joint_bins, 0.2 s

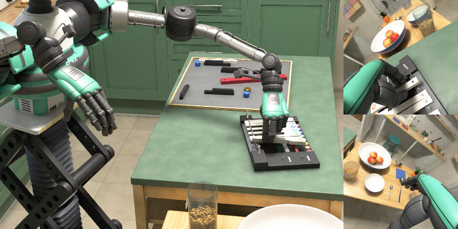R joints 56 94 -23 127 -92 81 -145, 403 -332 339, 1 0 -100, 100 1 1, 96, tips 15 -12 123, 21 106 124, 4 106 125, -13 107 122, -28 104 102. L joints 84 34 -98 44 132 -58 -69, 628 226 55, -3 -5 -100, -44 90 -3, 8, tips 15 -35 124, 23 -58 125, 6 -59 125, -10 -43 56, -22 -42 51. Torso joints 299. Base. Camera 1086 -1215 915, -42 78 -46, 89 45 -4

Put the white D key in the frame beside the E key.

128 128 128 128 128 128 128 255 128 128 128 128 128 128 128 128 128 128 128 128 128 128 128 125 126 129 124 128 128 125 0 128 128 128 128 128 128 128 128 128 128 128 128 128 128 128 128 128 128 128
